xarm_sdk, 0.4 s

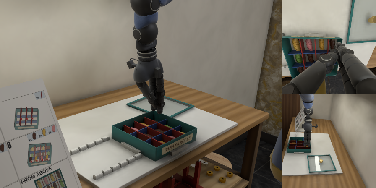R 677 -106 94, 0 -18 -98, 0 -98 18, 0, tips 0 28 173, 15 31 192, -15 28 191. Base. Camera -30 718 533, 63 -69 -34, -72 -69 5
arm.set_servo_cartesian([677.3, -105.7, 94.3, 169.8, 0.0, -0.3])
arm.set_gripper_position(0)
arm.move_thumb(0.0, 28.1, 172.8)
arm.move_index(15.2, 31.0, 191.8)
arm.move_middle(-15.2, 28.3, 191.2)
base.move(0.0, 0.0, 0.0)

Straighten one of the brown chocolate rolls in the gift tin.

arm.set_servo_cartesian([668.9, -107.6, 97.6, 169.8, 0.1, -22.1])
arm.move_thumb(0.0, 45.8, 156.3)
arm.move_index(15.2, 20.0, 190.9)
arm.move_middle(-15.2, 19.5, 190.4)
